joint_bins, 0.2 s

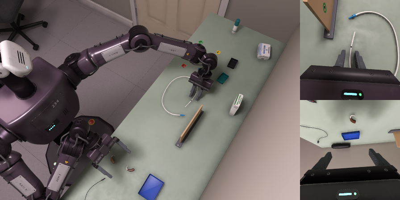R joints 44 14 -58 130 2 -114 58, 454 12 903, 78 0 -62, 0 100 0, 110. L joints -61 132 -5 50 28 79 -105, 530 519 775, 1 -50 -87, -100 -1 0, 26. Torso joints 522. Camera 720 -72 1865, -30 36 -88, 82 58 -4

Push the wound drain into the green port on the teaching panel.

128 128 128 128 128 128 128 255 128 128 128 128 128 128 128 1 128
